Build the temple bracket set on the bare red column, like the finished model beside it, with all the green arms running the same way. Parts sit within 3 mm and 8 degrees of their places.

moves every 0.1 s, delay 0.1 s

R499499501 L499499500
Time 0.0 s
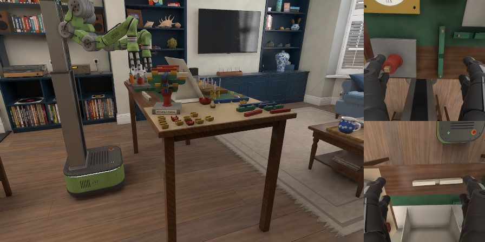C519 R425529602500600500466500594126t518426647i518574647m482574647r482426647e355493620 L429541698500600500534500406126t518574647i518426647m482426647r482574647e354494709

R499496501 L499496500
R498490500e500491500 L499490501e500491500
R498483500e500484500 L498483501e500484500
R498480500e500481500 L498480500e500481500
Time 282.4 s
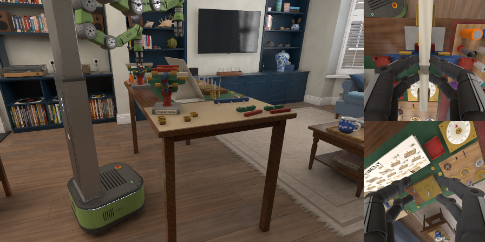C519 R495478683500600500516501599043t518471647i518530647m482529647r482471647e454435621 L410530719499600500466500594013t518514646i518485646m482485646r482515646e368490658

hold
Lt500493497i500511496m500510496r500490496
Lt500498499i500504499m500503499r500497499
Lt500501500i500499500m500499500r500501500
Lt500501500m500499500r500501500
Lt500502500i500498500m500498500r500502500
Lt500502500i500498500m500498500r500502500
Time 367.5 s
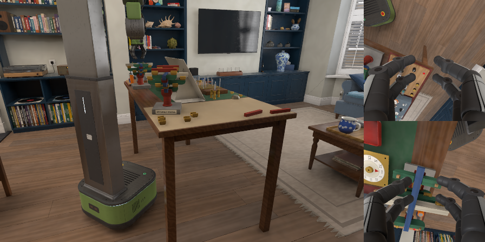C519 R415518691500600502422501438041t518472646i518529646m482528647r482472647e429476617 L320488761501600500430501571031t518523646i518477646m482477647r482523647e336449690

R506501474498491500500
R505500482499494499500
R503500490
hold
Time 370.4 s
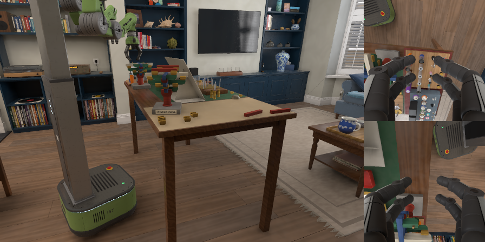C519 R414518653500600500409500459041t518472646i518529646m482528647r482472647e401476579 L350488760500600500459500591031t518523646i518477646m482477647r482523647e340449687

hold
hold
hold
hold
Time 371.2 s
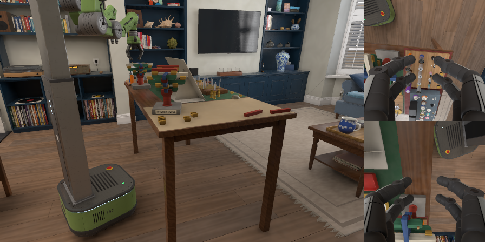C519 R420517651500600500406500465041t518472646i518529646m482528647r482472647e404475579 L349488760501600500459500591031t518523646i518477646m482477647r482523647e340449687

R555486488500513500500
R557485487500514500500
R558485485500514499500
R556487483500513499500
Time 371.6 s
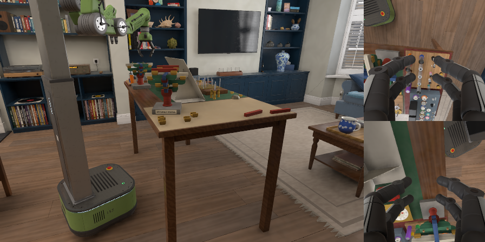C519 R444511646499600500401499484041t518472646i518529646m482528647r482472647e413470579 L349488760501600500459500591031t518523646i518477646m482477647r482523647e340449687

R555488478500513499500
R553490474500514499500
R552493469500514499500
R550495465500514499500
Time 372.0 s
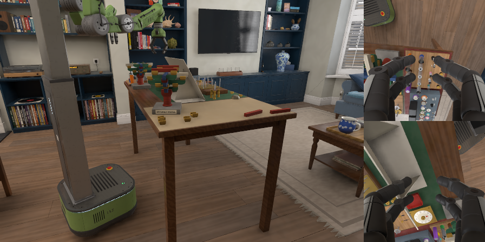C519 R467506635500600500400500504041t518472646i518529646m482528647r482472647e422467577 L349488760501600500459500591031t518523646i518477646m482477647r482523647e340449687

R547496462500514499500
R544497459500514500500
R541498455500514500500
R538498452499515499500
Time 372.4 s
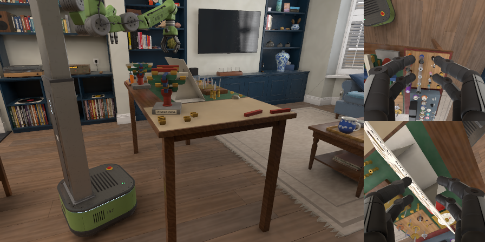C519 R487505618499600501403499525041t518472646i518529646m482528647r482472647e430466572 L349488760501600500459500591031t518523646i518477646m482477647r482523647e340449687

R534497450499514499500
R531497447500514499500e513496482
R528499445500514500500e511497481
R525501444499514500500e511500481
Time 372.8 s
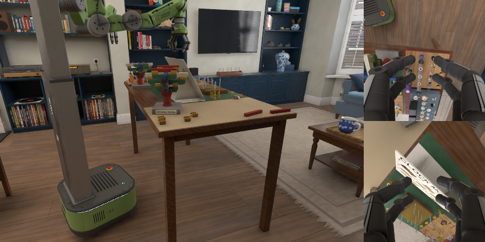C519 R501504596500600501411499545041t518472646i518529646m482528647r482472647e434465564 L349488760501600500459500591031t518523646i518477646m482477647r482523647e340449687

R522503443499514500500e509503481
R519505442500514499500e508504480
R516507442500513499500e506504480
R514510442499513500500
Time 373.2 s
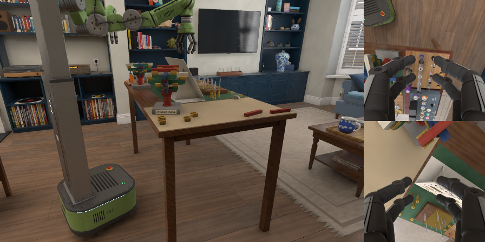C519 R509506571500600501422499563041t518472646i518529646m482528647r482472647e437466554 L349488760501600500459501591031t518523646i518477646m482477647r482523647e340449687

R512514442499513500500
R510518442499513500500
R508522444499513499500
R507525446499513499500
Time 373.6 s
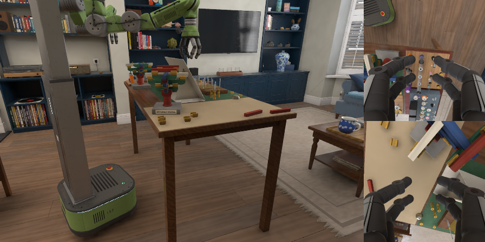C519 R513513546499600500436499577041t518472646i518529646m482528647r482472647e439471546 L349488760501600500459500591031t518523646i518477646m482477647r482523647e340449687

R505530448500512500500
R504535451500512500500
R503540455499512499500
R502544458499512499500
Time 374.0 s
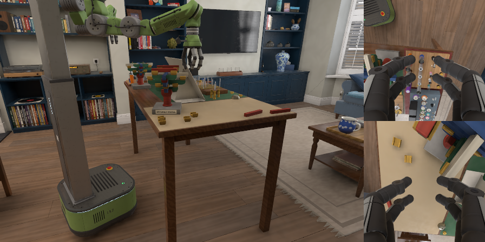C519 R515527524499600501452499588042t518472646i518529646m482528647r482472647e441479537 L349488760501600500459500591031t518523646i518477646m482477647r482523647e340449687

R500546462499512499500
R499548465500511499500
R499549467500511499500
R498549469499511499500e504509487
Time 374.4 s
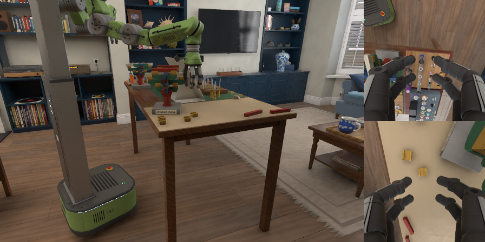C519 R515545509499600501466499594042t518472646i518529646m482528647r482472647e442485532 L349488760501600500459500591031t518523646i518477646m482477647r482523647e340449687

R497545472499509499500e505506489
R497537477499507499500
R498527483499506499500
R499518489500504499500
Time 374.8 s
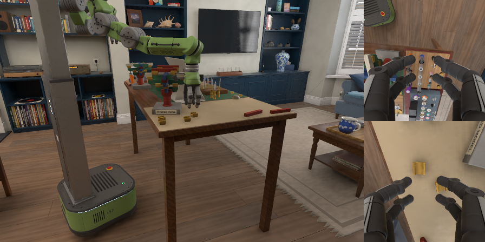C519 R513565496499600500480500598042t518472646i518529646m482528647r482472647e444488526 L349488759501600500459500591031t518523646i518477646m482477647r482523647e340449687

R498509495
hold
hold
hold
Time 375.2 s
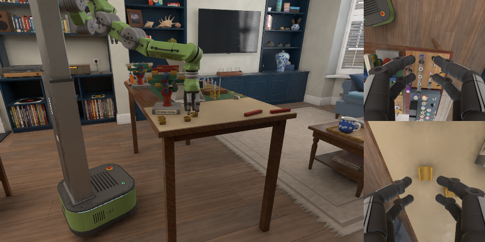C519 R513569494500600501483499599042t518472646i518529646m482528647r482472647e444489525 L349488760501600500459500591031t518523646i518477646m482477647r482523647e340449687

R500500500
hold
R499504499
R499510499 L499499499
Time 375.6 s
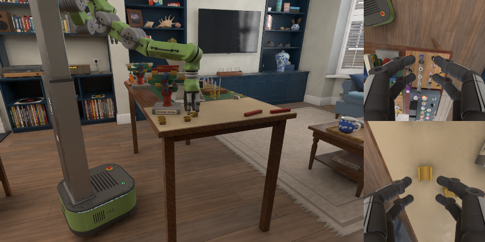C519 R513569494500600500483500598042t518472646i518529646m482528647r482472647e445489525 L349488760501600500459500591031t518523646i518477646m482477647r482523647e340449687

R499515499499501500500
R498515499
R499513499
R499510499
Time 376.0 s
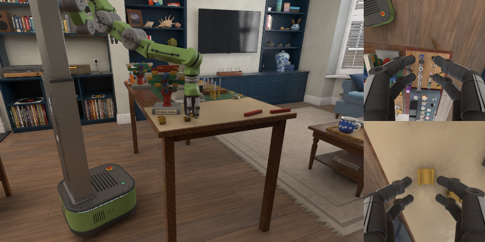C519 R513576494500600500483500599042t518472646i518529646m482528647r482472647e446490524 L349488760501600500459500591031t518523646i518477646m482477647r482523647e340449687

R499505499
R498502500
hold
Rt500502500i500498500m500497500r500503500
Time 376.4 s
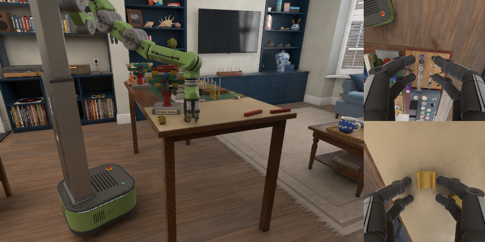C519 R513578494500600500483500599042t518472646i518529646m482528647r482472647e446490524 L349488760501600500459500591031t518523646i518477646m482477647r482523647e340449687

Rt500505500i500492500m500495500r500505500
Ri500491500m500495500r500505500
Rt500505500i500496500m500495500r500505500
Rt500505500i500496500m500495500r500505500
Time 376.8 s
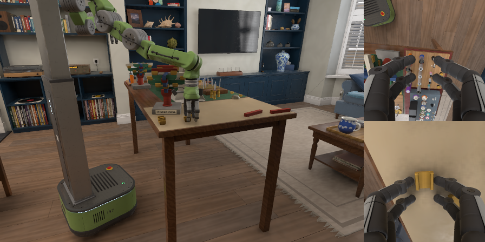C519 R513578494500600500483500599029t518476646i518522646m482523647r482476647e446490524 L349488760501600500459500591031t518523646i518477646m482477647r482523647e340449687

Rt500502499m500496499r500504499
Rt500505499i500491498m500492498r500508498
Rt500506498i500489497m500491497r500509497
Rt500507498
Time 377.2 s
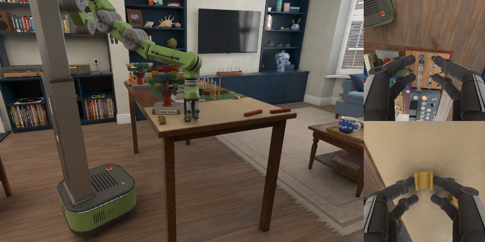C519 R513578494500600500483500599026t518478646i518520646m482516645r482484645e446490524 L349488760501600500459500591031t518523646i518477646m482477647r482523647e340449687

Rt500508498i500489497m500494498r500506498
hold
Rr500502500
hold
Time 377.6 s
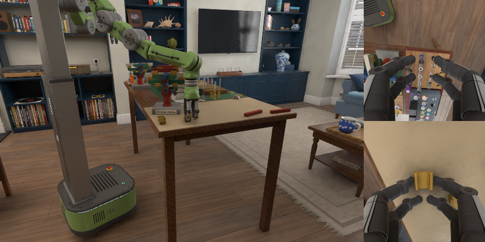C519 R513578494500600500483500599026t518479647i518520646m482511644r482488644e446490524 L349488760501600500459500591031t518523646i518477646m482477647r482523647e340449687

Rt500507498i500490497m500501501r500499501
Rt500506498i500492497m500502501r500498501
Rt500505499i500493498m500503502r500497501
Rt500504499i500494498m500504501r500496501
hold
Rt500504499i500495499m500503501r500497501
Ri500494499
Rt500505498i500493498m500499500r500501500
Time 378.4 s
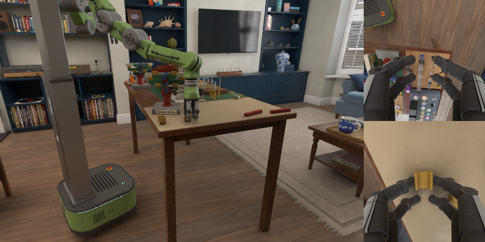C519 R513578494500600499483500599027t518478647i518521647m482515645r482485645e446490524 L349488760501600500459500591031t518523646i518477646m482477647r482523647e340449687

R500495502
R502486505500499500500
R505475511500498500500t500505499i500492498
R509466519500498500500i500491497m500499499r500501499
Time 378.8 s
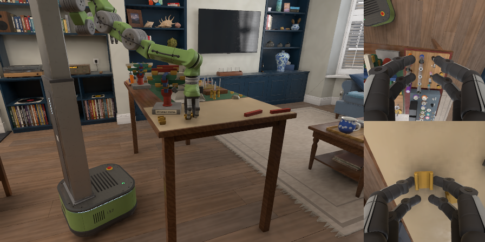C519 R514572496500600499482501598026t518479646i518521647m482514645r482486645e445490526 L349488759500600500459500591031t518523646i518477646m482477647r482523647e340449687

R511460528500497500500t500506498m500498499
R512456533501496500500t500506498m500499499
R512455537501496500500t500505498i500493498
R511456538500497501500
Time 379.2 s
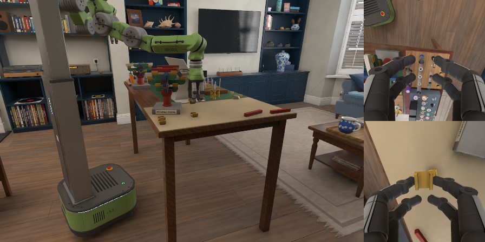C519 R520554510501600500477501597026t518478647i518520646m482513644r482487644e446486532 L349488760500600500459500591031t518523646i518477646m482477647r482523647e340449687

R508456539500497501500t500506498i500492497
R504457540t500507498i500490497m500498500r500502500
R501457541501498500500t500508498
R497457542501498500500i500489497
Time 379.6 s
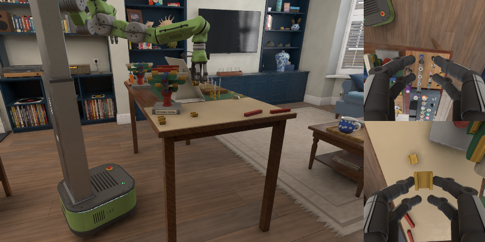C519 R523535528501600499474501597026t518479646i518520646m482512644r482488644e447481539 L349488760500600500459500591031t518523646i518477646m482477647r482523647e340449687

R494459543501498501500t500507498i500490497
R491462544
R490464545t500505499i500493498m500503501r500497501
R488466547500499501500t500504499i500494498m500504501r500496501
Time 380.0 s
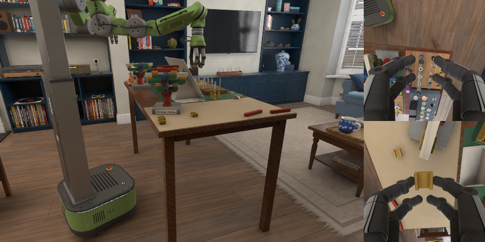C519 R521519547501600500472501596026t518479647i518520646m482511644r482488644e445474547 L349488760501600500459500591031t518523646i518477646m482477647r482523647e340449687

R486469549t500503499i500495498m500505501r500495501
R484474551501499501500i500496499m500504501r500496501e494481520
R483478552i500495499m500502501r500498501e493480520
R482481552501499500500t500506498i500491498m500497499r500503499e492480521
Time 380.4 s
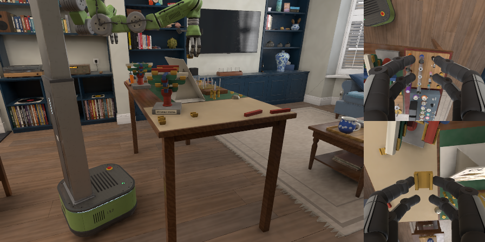C519 R516507570500600500471500596027t518478647i518521647m482516645r482484646e443466556 L349488760501600500459500591031t518523646i518477646m482477647r482523647e340449687

R479486552500499500500t500508498i500489497m500495498r500505498e492486521
R478488553500498500500m500495498r500505498
R475492552
R472495550t500507498i500490497r500501500
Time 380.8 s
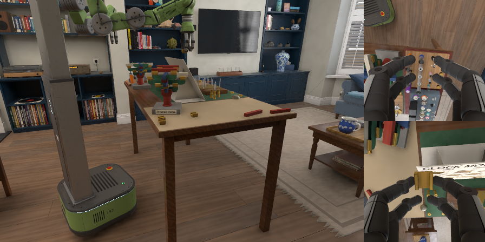C519 R507502593501600499469501595026t518479647i518520647m482511644r482488644e439463565 L349488760501600500459500591031t518523646i518477646m482477647r482523647e340449687

R468498549t500506499i500492498m500502501r500499501
R466501547501499501500t500505498i500493498m500503501r500497501
R463503545t500504499i500494499m500504502r500496502
R462504543t500503499i500495499m500504502r500496502
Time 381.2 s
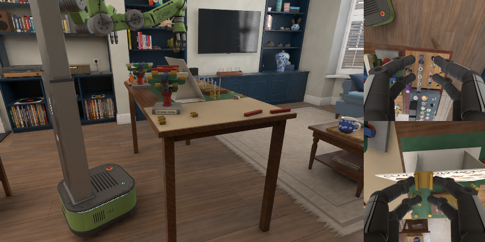C519 R493502615500600499468501595026t518479647i518521647m482513645r482486645e433464574 L349488760501600500459500591031t518523646i518477646m482477647r482523647e340449687

R460505542i500496499m500504501r500496501e484502516
R460505541e484502517
R458505540t500502499i500496499r500498500e485502517
R457505539e485501517
